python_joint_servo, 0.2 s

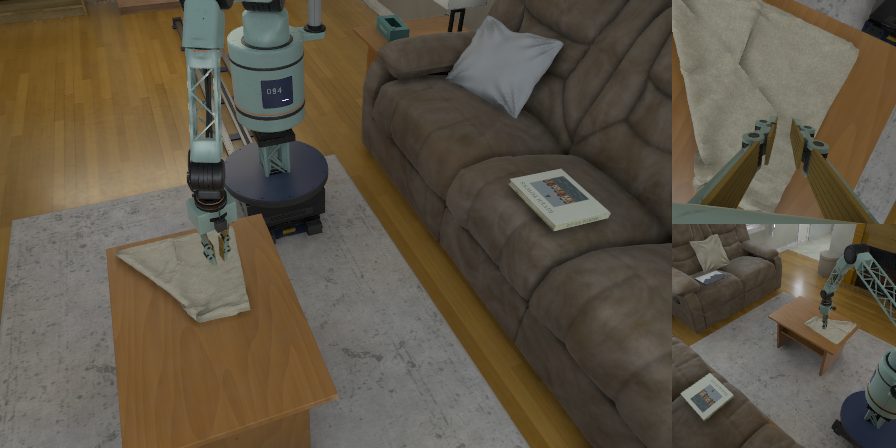R joints 27 67 91 -10 27 148, 735 -385 513, -11 -3 -99, -25 97 0, 24. Torso joints 26. Base. Camera 1946 -478 1688, -69 28 -67, 36 93 1
arm.servo_j([0.466, 1.165, 1.596, -0.175, 0.471, 2.581])
arm.gripper.move(0.024)
torso.move(0.026)
base.move(0.000, 0.000, 0.000)

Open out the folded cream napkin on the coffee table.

arm.servo_j([0.465, 1.168, 1.591, -0.185, 0.480, 2.604])
